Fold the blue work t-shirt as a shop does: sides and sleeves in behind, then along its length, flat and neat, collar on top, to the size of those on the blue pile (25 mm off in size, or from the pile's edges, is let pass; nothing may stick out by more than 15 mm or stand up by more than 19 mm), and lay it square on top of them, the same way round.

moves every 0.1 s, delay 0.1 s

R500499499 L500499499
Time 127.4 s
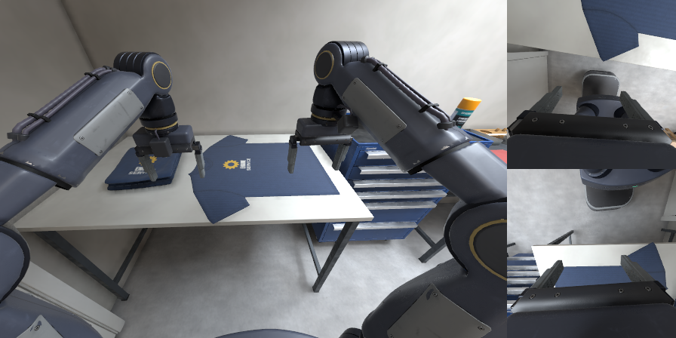C536 R539568340500600500401500489110e568542275 L452571336500600500599500511110e430542267 E494536

R500498499 L500498499
R500494499e500495500 L500494499e500495500
R500489499e500489500 L500489499e500489500
R500483499e500483500 L500484499e500483500
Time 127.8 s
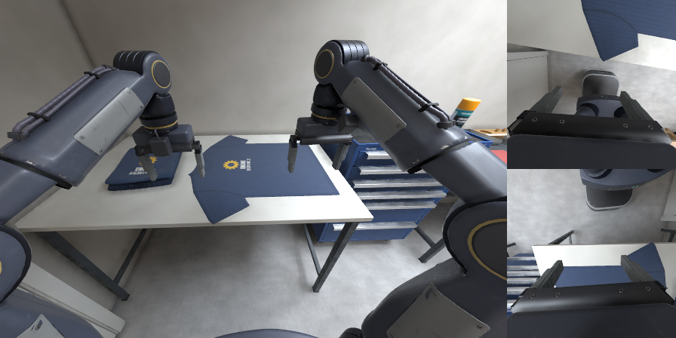C536 R539567340500600500401500489110e568543275 L452571336500600500599500511110e430543267 E494536

R500479499e500480500 L500479499e500480500
R500475499e499478501 L500474499e501478501
R500472499e497477501 L500472499e501478502
R500473499e497477500 L500474499e501478502
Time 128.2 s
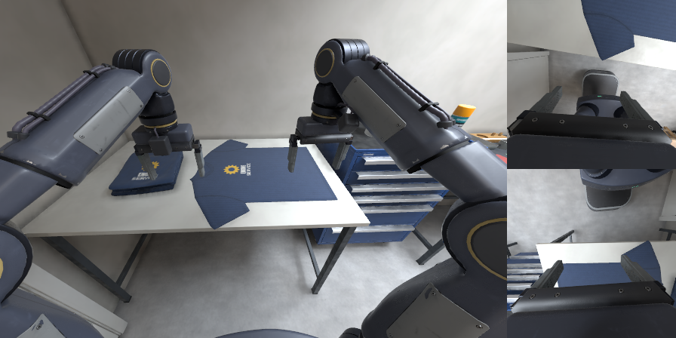C536 R539567340500600500401500489110e568543275 L452570336500600500599500511110e430544268 E494536

R500476499e499477500 L500476499e500478501
R500478498e500478500 L500477499e500478500
R500478499e500478500 L500478499e500478500
R500477499e500478500 L500477499e500478500
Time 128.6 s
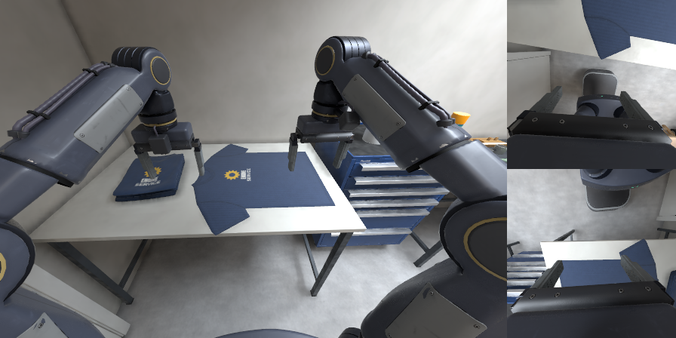C536 R539566340500600500401500489110e567543275 L452570336500600500599500511110e430544268 E494536

R500477499e499478500 L500477499e500478500
R500476498e499477500 L500476499e500478500
R499476498e500477500 L500476498e500477500
R500477499e500478500 L500477498e500478500
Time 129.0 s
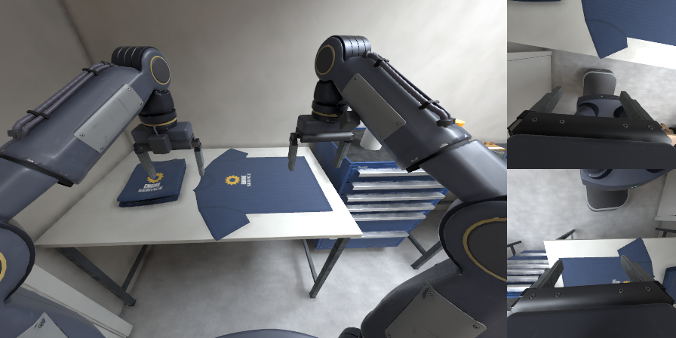C536 R539566340500600500401500489110e567543275 L452570336500600500599500511110e430544268 E494536

R500477499e500478501 L500478499e500478500
R500478499e502478501 L500478499e500478500
R500478499e500478500 L500478499e501478500
R500476499e499478500 L500476499e501478500
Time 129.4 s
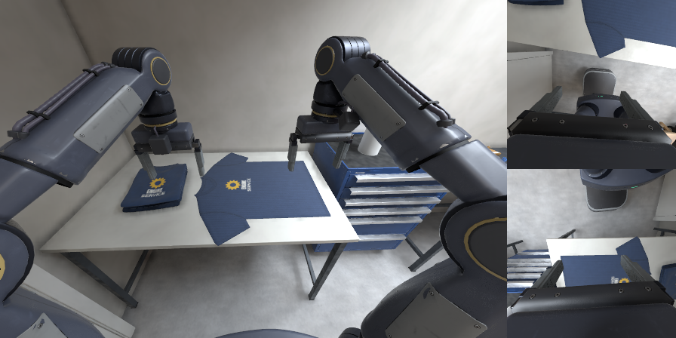C536 R539566340500600500401500489110e567543275 L452570336500600500599500511110e430544268 E494536

R499477498e501478501 L500477499e500478500
R500477499e501478501 L500477499e500478500
R501477499e500478500 L500478499e500478500
R500479499e502478501 L500479498e499478499
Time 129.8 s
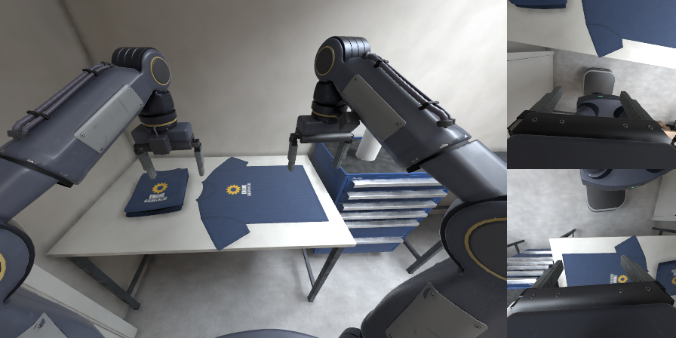C536 R539566340500600500401500489110e567543275 L452570336500600500599500511110e430544268 E494536

R500484498e503478499 L500484498e498478498
R500490499e502485499 L500490499e499485498
R500494499 L500495499
hold
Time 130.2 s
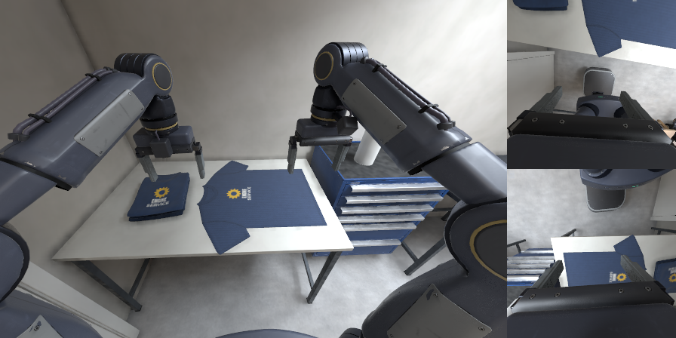C536 R539568340500600500401500489110e568542275 L452572336500600500599500511110e430543267 E494536

hold
hold
hold
B506497499
B517492497
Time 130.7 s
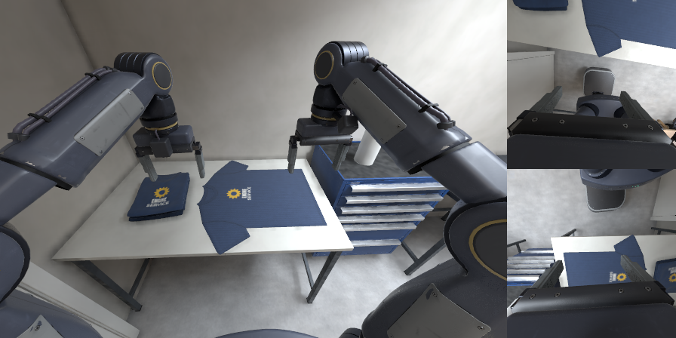C536 R539568340500600500401500489110e568542275 L452572336500600500599500511110e430542267 E494536

B531486494
B542481491
B550477490
B556474489
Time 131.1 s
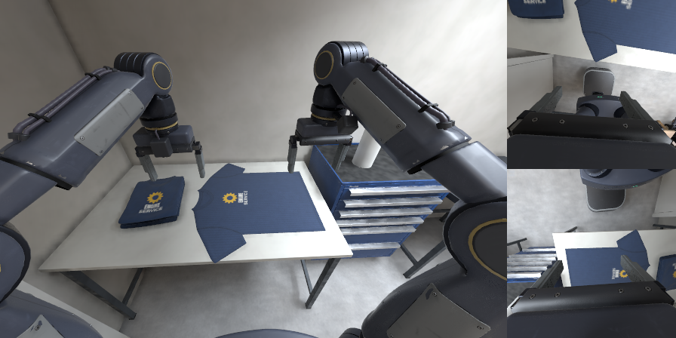C536 R539568340500600500401500489110e568542276 L452571337500600500599500511110e430543268 E494536

B557474488
B554475489
B548478490
B539482492
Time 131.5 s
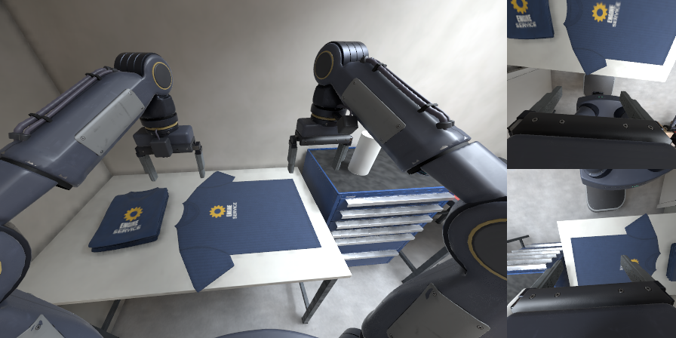C536 R539568340500600500401500489110e568542275 L452572336500600500599500511110e430542267 E494536

B527488494
B513494498
hold
hold
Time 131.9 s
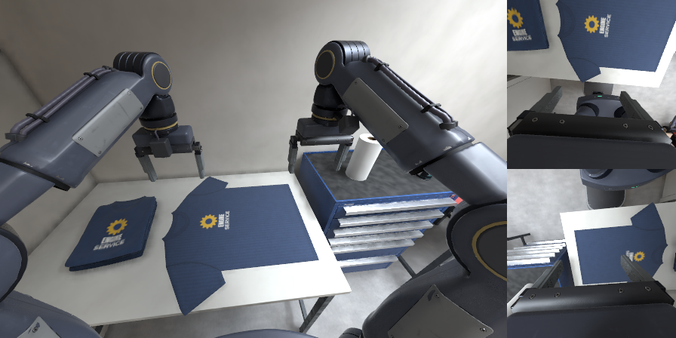C536 R539568339500600500401500489110e568542273 L452572335500600500599500511110e429542265 E494536

hold
hold
hold
L500499499
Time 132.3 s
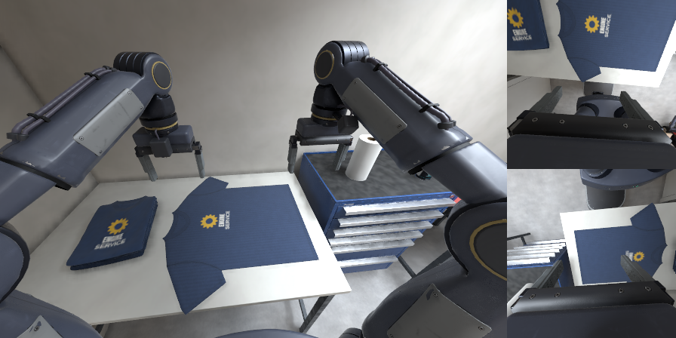C536 R539568340500600500401500489110e568542275 L452571336500600500599500511110e430542267 E494536

hold
hold
hold
hold
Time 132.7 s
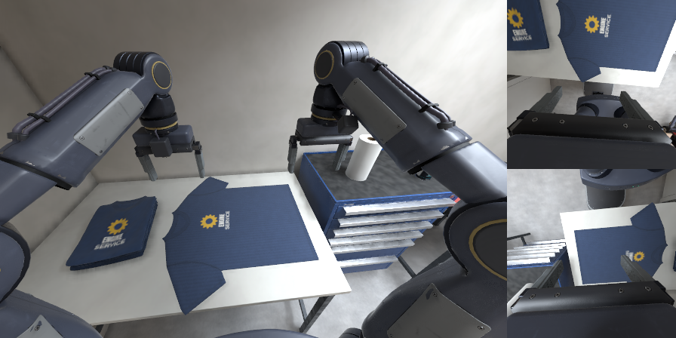C536 R539568340500600500401500489110e568542275 L452571336500600500599500511110e430542267 E494536

E503512
E510537
E518565
E523581
E521574
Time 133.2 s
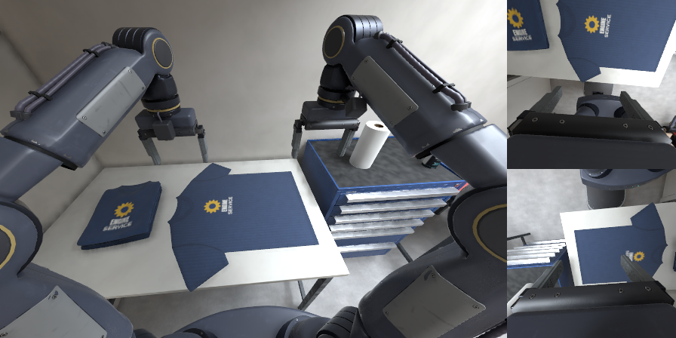C542 R542565340500600500400500492110e569540274 L455569338500600500600500508110e431540270 E496542

E514548
hold
hold
hold
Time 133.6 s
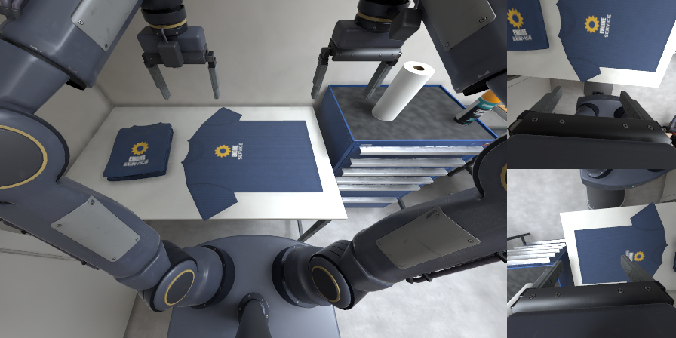C557 R550561339500600500400500499110e572535271 L463564344500600500600500501110e434535278 E500557

hold
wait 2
R501505500500498500500 L497505500500502500500
R503512501500495500496 L495511501500505500496
R504517503500493500500 L493517502500507500500
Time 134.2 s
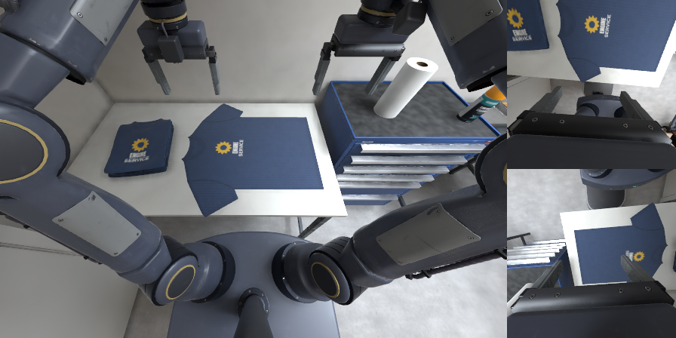C557 R551561339500600500400500499110e573535271 L463565345500600500600500499110e434535278 E500557

R505519503500491500492 L492519502500509500492
R505522504500490500500 L491521502500510500500
R506526505500489500496 L489524503500511500496
R507529505501488500500 L488527504501512500500
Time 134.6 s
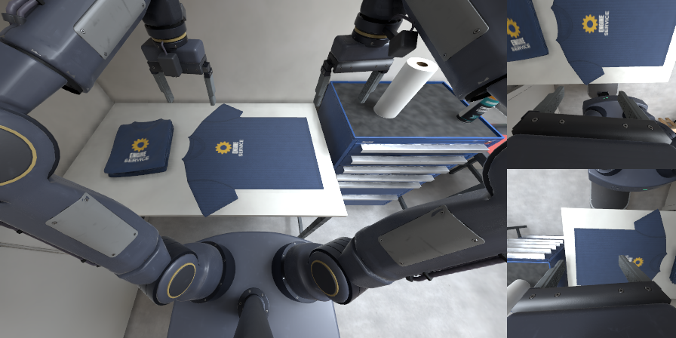C557 R553569341500600500401500487102e574535270 L460573346500600500599500487102e432535276 E500557

R508531506501487500496 L487530504501513500496
R509532506500486500500 L487532504500514500500
R509536507500485500495 L486535505500515500495
R509538508500484500500 L485537506500516500500
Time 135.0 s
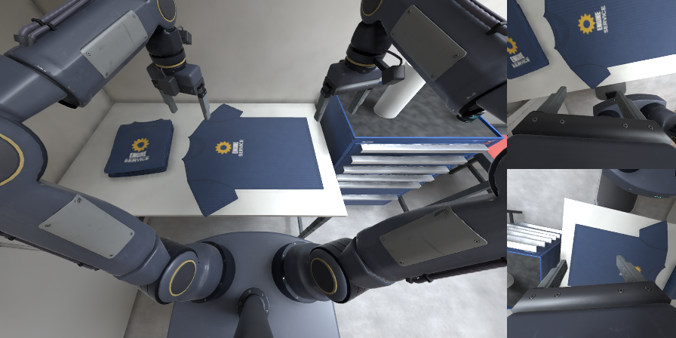C557 R556582344500600500405500469094e576535269 L455585348500600500595500469094e429536275 E500557

R509539508500484500495 L484537506500517500495
R510540508500483500500 L483539506500517500500
R511542508501482500494 L483541506501518500494
R511543508501482500500 L483541506501518500500
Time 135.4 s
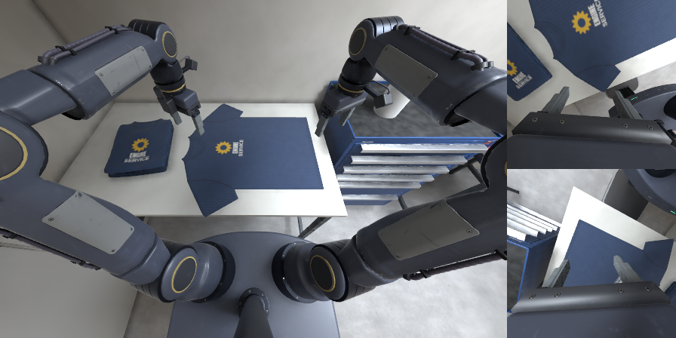C557 R560599348500600499415500447084e576536271 L448601351500600499585500447084e427536276 E500557

R511543508500482500495 L483541507500518500495
R511544509500481500500 L482542507500518500500
R511542510501482500494 L483541507500518500494
R511542508501482500500 L483540506501518500500
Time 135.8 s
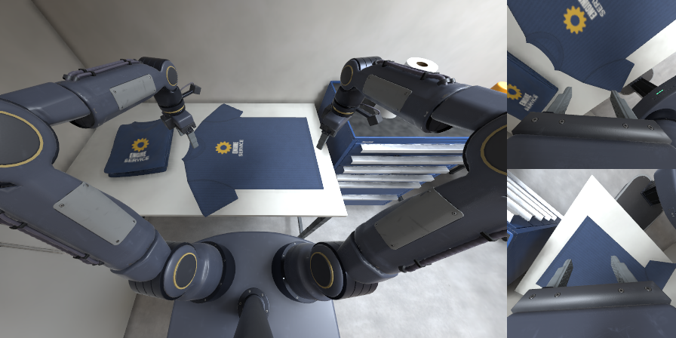C557 R565617352500600499432499426073e577538277 L441619354500600499568499427073e425539281 E500557

R511542508501482500495 L483541506501518500495
R510542508500482500500 L483540506501518500500
R509539509500483500496 L484538506500517500496
R509537508500484500500 L485536506500516500500
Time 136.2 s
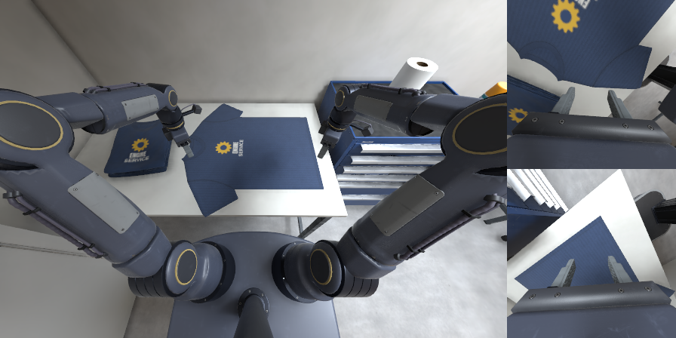C557 R569635356500600500454500411062e579541286 L434636357500600500547500412062e422542288 E500557

R509536507501485500496 L485535505500515501496
R509534506501486500500 L486533505501515501500
R508532506501486500496 L487531505501514500496
R508530506500487500500 L488529504500513500500
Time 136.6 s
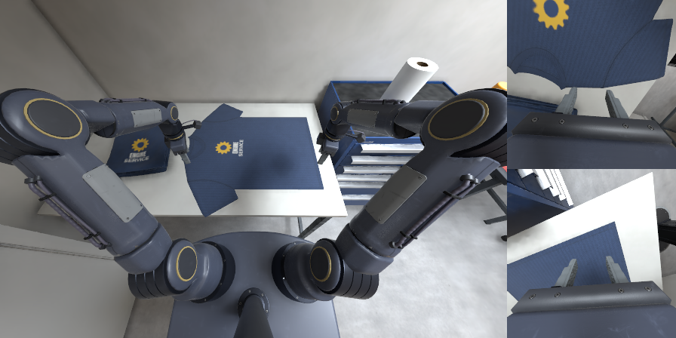C557 R573651359500600500474500403054e581547295 L428651360500600500526500403054e419548296 E500557

R507527505500489500500 L489526504500511500500
R506523505501490500500 L490522503501510500500
R505520504501491500496 L491520503501509500496
R504517503500492500500 L493517502500508500500
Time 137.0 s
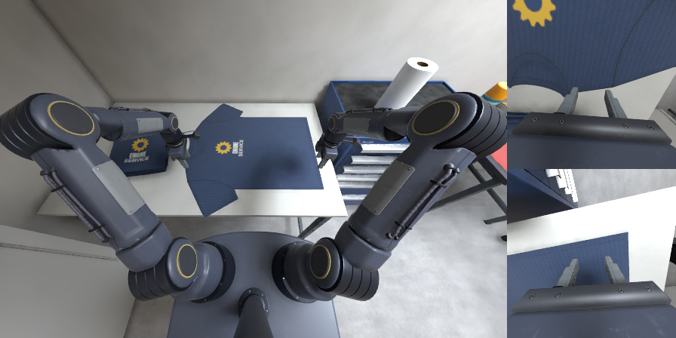C557 R576663361499600500491500400050e584553302 L423663362500600500509500400050e416554301 E500557

R504515503500494499500 L495514502500506500500
L497507501
R501502500
hold
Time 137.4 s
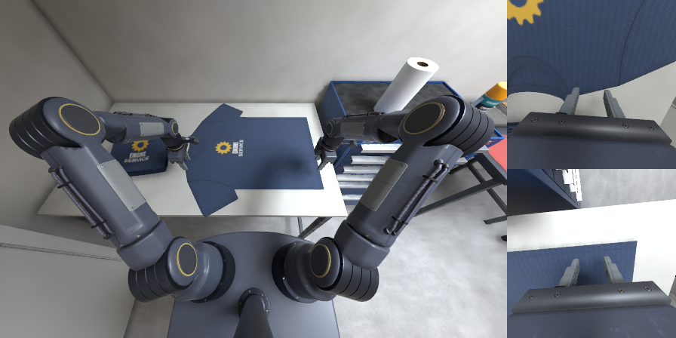C557 R577669363500600500500500400046e585557305 L421669363500600500500500400046e414557304 E500557

hold
L500500499
hold
R500499498
hold
R500498498
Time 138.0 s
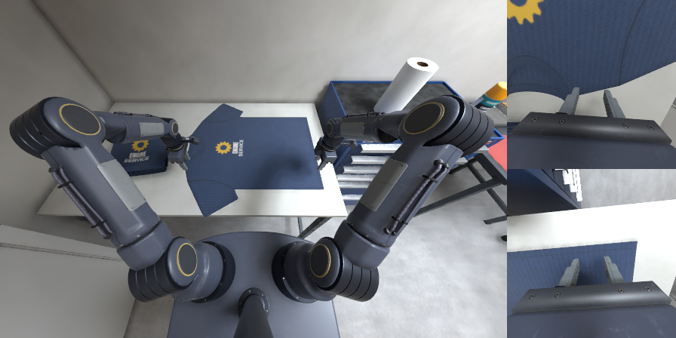C557 R577669363500600500500500400046e585557306 L421669363500600500501500400046e414557305 E500557

L500499499
R500499499
hold
R500502499 L500501499
R500505499 L500505499
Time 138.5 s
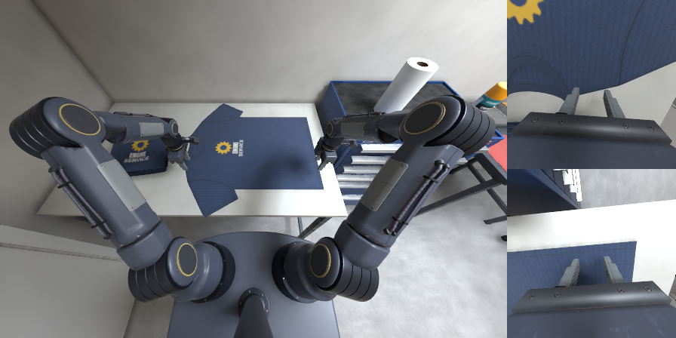C557 R577669363500600500500500400046e585557305 L421669363500600500501500400046e414557305 E500557

R500509498500499501500 L500509498
R500512498 L500512498500501500500
R500514498 L500513498
R500515498 L500514498
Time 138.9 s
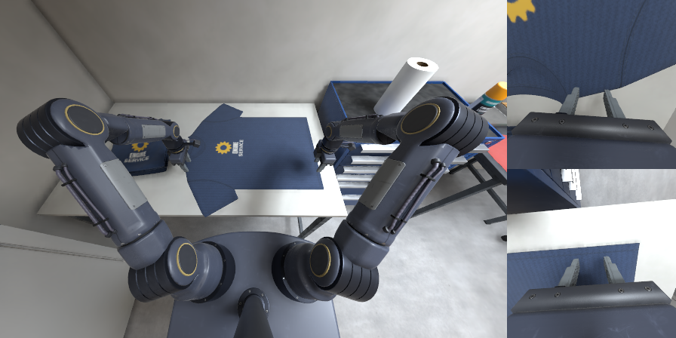C557 R577673362499600500500500400046e585558307 L421673362500600500500500400046e414559306 E500557

R500514498 L500514498
R501512499 L500512498
R500510499 L500509498
R500509499 L500508499
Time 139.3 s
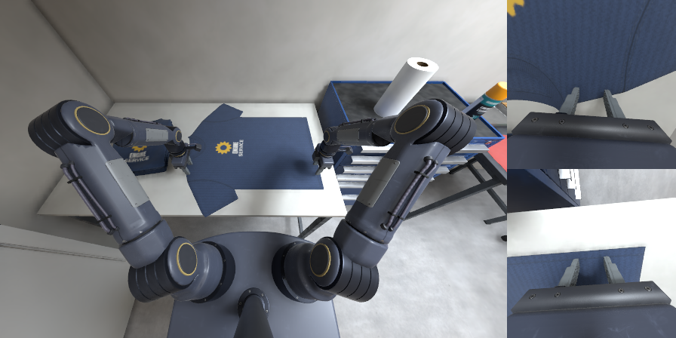C557 R577679362499600500501500400046e586561310 L421679362500600500500500400046e414562309 E500557

R500506499 L500506500
R500505499 L500505499
R500504499 L500503499
R500505499 L500504499
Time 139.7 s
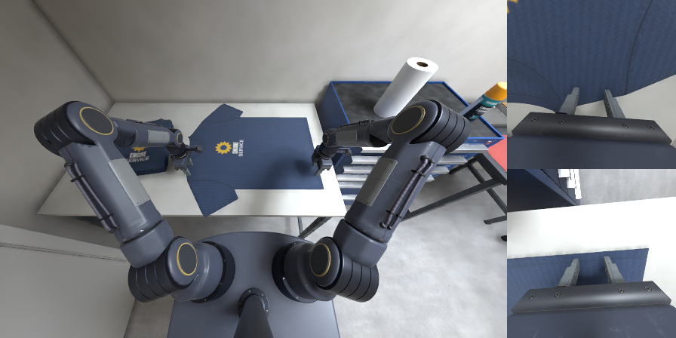C557 R577681363500600500500500400046e586563311 L421681362500600500500500400046e414563311 E500557

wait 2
R500504499 L500503499
R500503499500500500495 L500501499500500500495
hold
R500502499
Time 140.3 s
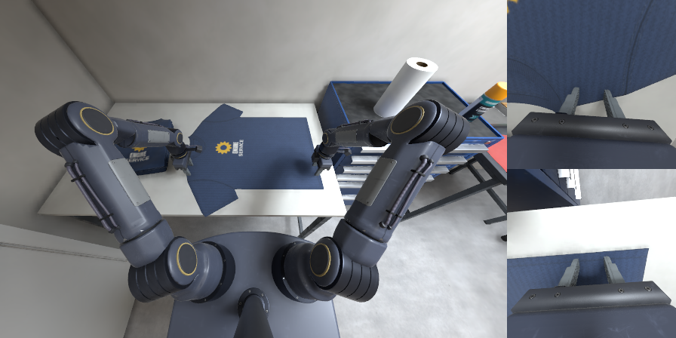C557 R577681363500600500500500400046e586563312 L421681363500600500500500400046e414564311 E500557

hold
hold
hold
R500503499500500500495 L500501498500500500495
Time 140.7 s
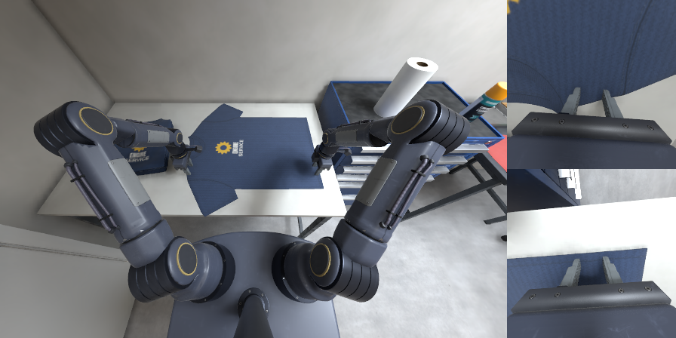C557 R577681363500600500501500400041e586563311 L421681362500600500500500400041e414563310 E500557

hold
R500502498500500500497
R500503498500500500494 L500501499499500501495
hold
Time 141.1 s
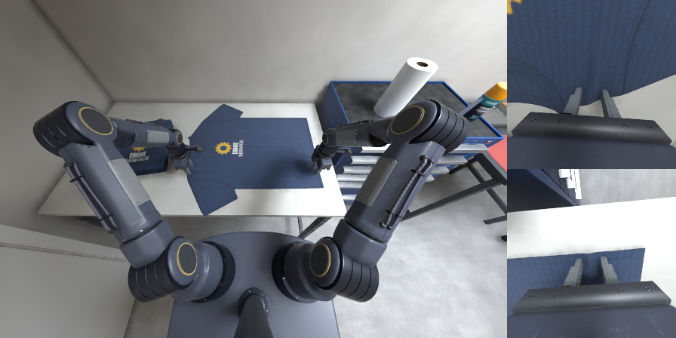C557 R577681363500600500501500400034e586563311 L421681362500600501500501400036e414563310 E500557

L500501499500500500500
hold
R500502498500500500495 L500501498500500500495
hold
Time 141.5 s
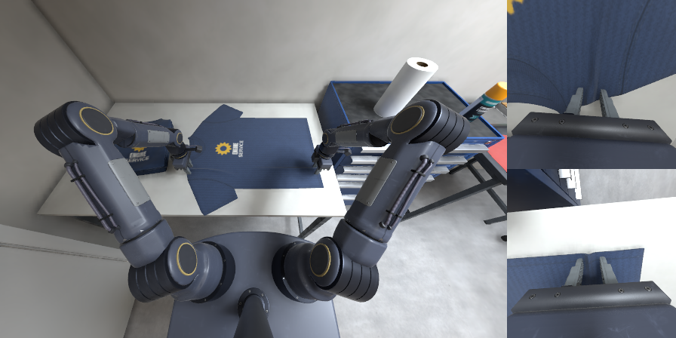C557 R577681363500600500501500400031e586563312 L421681362500600500500500400031e414563311 E500557

L500501498500500500497
hold
R500503499500500501495 L500501499500500500497
hold
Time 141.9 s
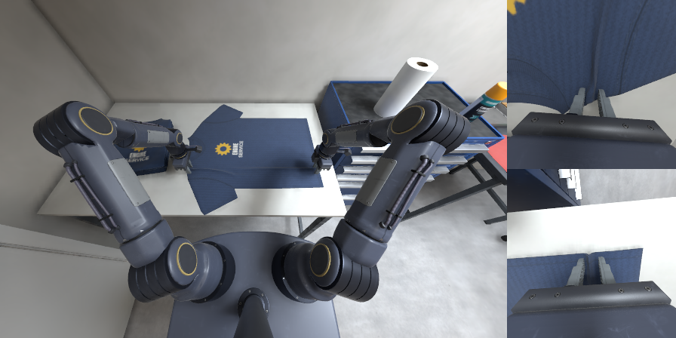C557 R577681362500600501501501400026e585563311 L421681362500600501500501400024e414563310 E500557

hold
hold
R500503499500500500495 L500501499499500500495
hold
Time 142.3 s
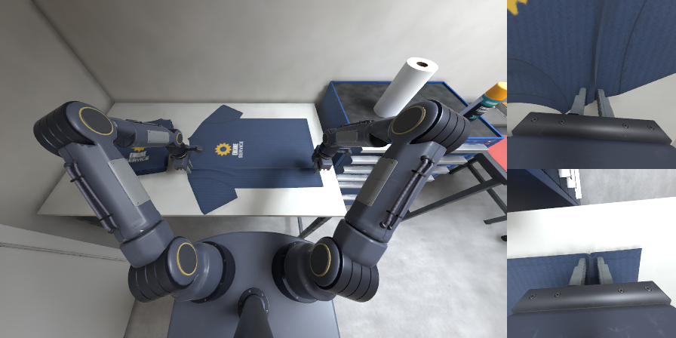C557 R577681363499600501501501400021e586563311 L421681362500600501500501400021e414563310 E500557

R500502498500500500497
hold
R500503498500500500496 L500501498500500500494
hold
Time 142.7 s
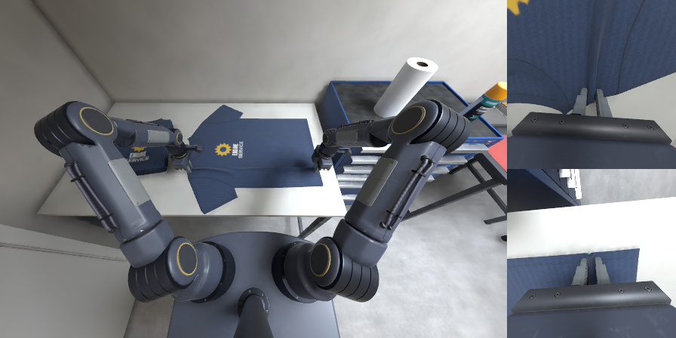C557 R577681363499600501501501400014e586563311 L421681362500600500500500400016e414564311 E500557

hold
L500502498500500501497
R500503499499500500496 L500502498500500501496
hold
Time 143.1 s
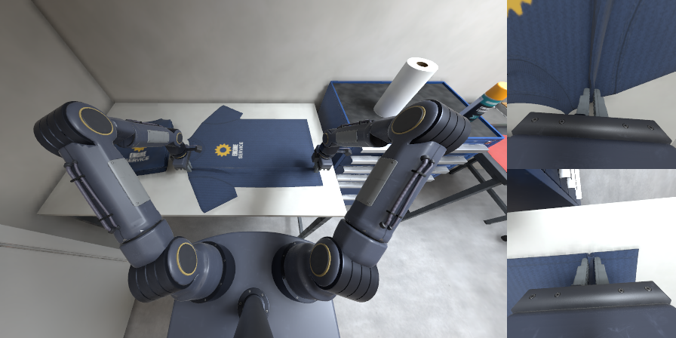C557 R577681363500600501501501400011e586563311 L421681362500600501500501400007e414563310 E500557

hold
hold
hold
L500502498499500500490
hold
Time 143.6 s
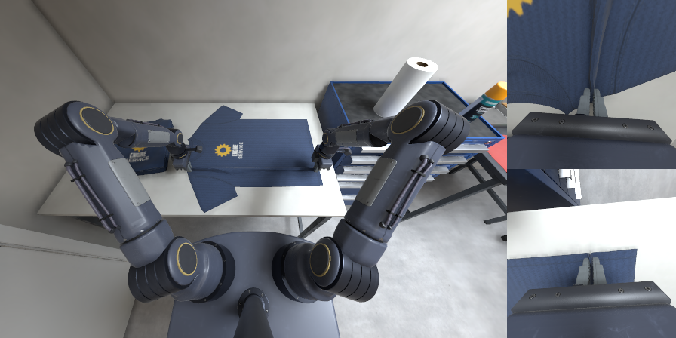C557 R577681363500600500501500400006e586563312 L421681363500600501500501400006e414563311 E500557

hold
L500502498500500500500
hold
hold
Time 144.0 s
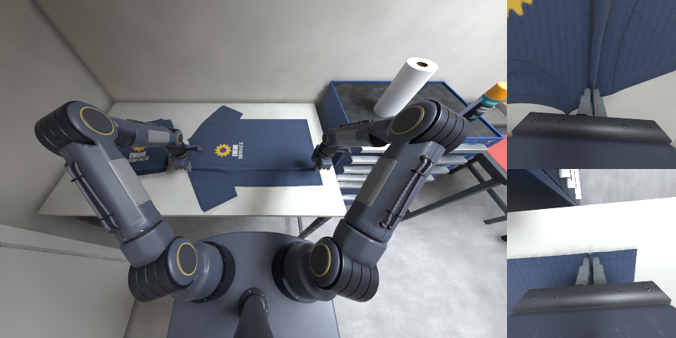C557 R577681363500600500501500400006e586563312 L421681363500600501500501400004e414563311 E500557

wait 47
R500499499 L500498499
R500495499501500500500 L500493500500500500500
R500490500502500500495 L500489501501500500500
R500485501 L500486501502500500500
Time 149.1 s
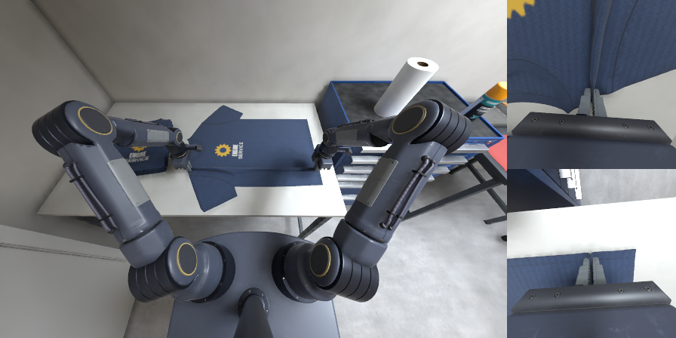C557 R577680362500600501501501400005e586562311 L421679362500600500500500400004e414563310 E500557

R500483502502500500500 L500484501502500500500
R500482503 L500482502502500500500
R501481504502500500500 L499480504502500500500
R501479505503500500500 L499479504502500500500
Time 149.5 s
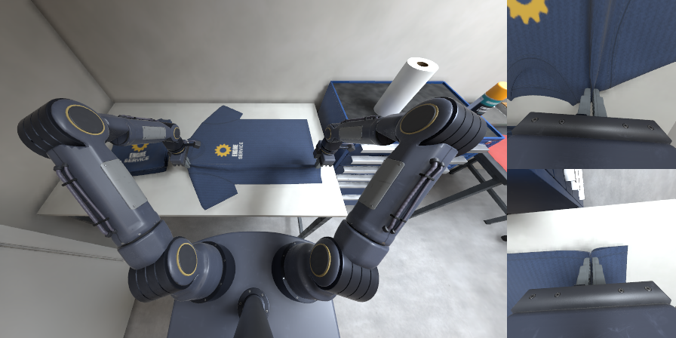C557 R577673364500600503501503400004e586559307 L421673364500600503500503400004e414559306 E500557

R501478505503500500500 L500478506503500500500
R500477506503500500500 L500477506504500500500
R501475508504500500500 L500475507504500500500
R500475508504500500500 L500474508504500500500
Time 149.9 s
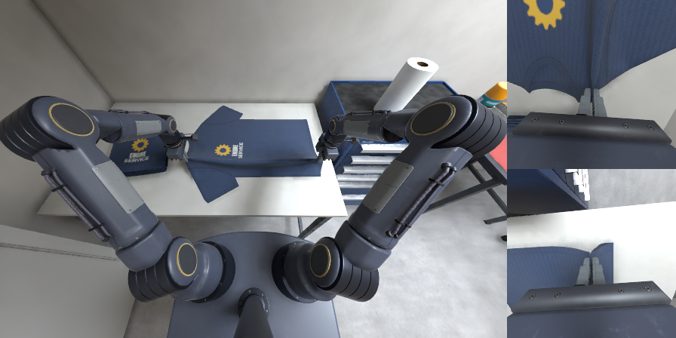C557 R577664367500600507501507400004e585555303 L421664366500600508499508400004e414555302 E500557

R500473509505500500500 L500473510504500500500
R500473510505500500500 L500473510505500500500
R501473511504500500500 L500474510505500500500
R500473511504500500500 L500473511505500500500
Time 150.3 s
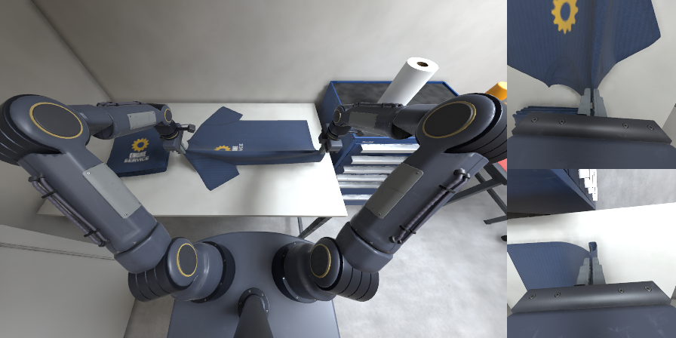C557 R578653371499599514501514401004e585551298 L421653371500599514499514401004e415552298 E500557

R500473512505500500500 L500473512504500500500
R500474512505500500500 L500473512504500500500
R500473512505500500500 L500473513505500500500
R500474512505500500500 L500475513505500500500
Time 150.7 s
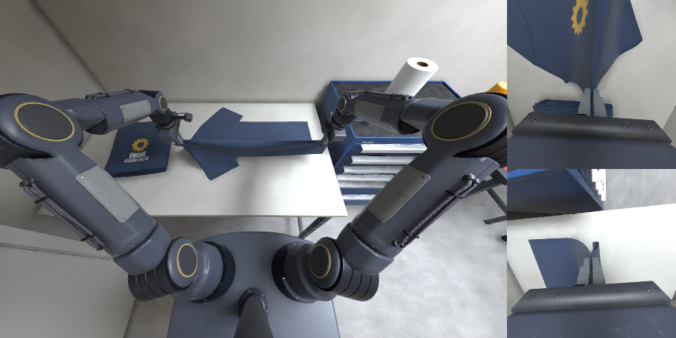C557 R578642376499598520501520402004e584549295 L421642376500598520499520402004e416549294 E500557

R501475513505500500500 L500476513505500500500
R501477513505500500500 L500476513506500500500
R500478514505500500500 L500477513506500500500
R500479513505501500500 L500479513505500500500
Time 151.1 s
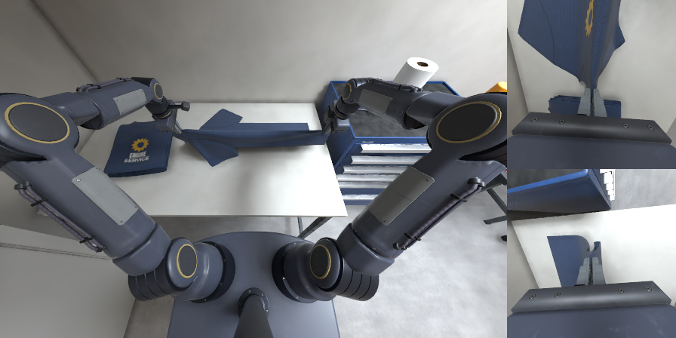C557 R578632382499596527501527404004e584547293 L421632382500596527499527404004e416548293 E500557

R500481513505500500500 L500481513504500500500
R500482513505500500500 L500482512504500500500
R500483512504500500500 L500483512504500500500
R500485510503500500500 L500485510504500500500
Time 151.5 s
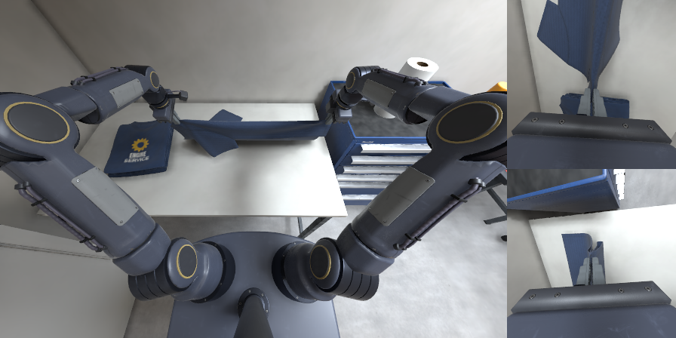C557 R578624388499595533500533405004e583547293 L421624387500595532499532405004e417547292 E500557

R500486510503500500500 L500487510503500500500
R500488508503500500500 L500488509503500500500
R500490507503500500500 L500490507503500500500
R500491506 L500491505
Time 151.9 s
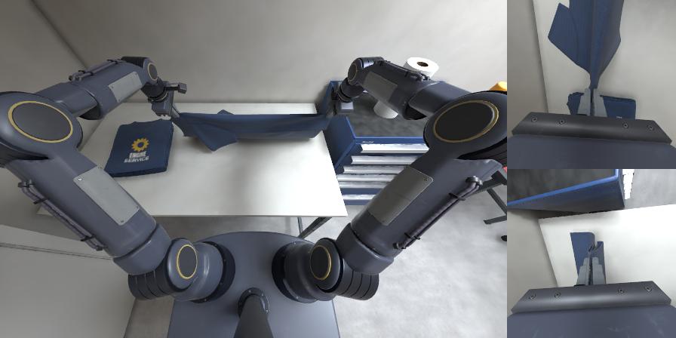C557 R577619392499593536501536407004e583547294 L421619392500593536499536407004e417548293 E500557

L500494503
R501498500501500500500
R501499499 L500499499
hold
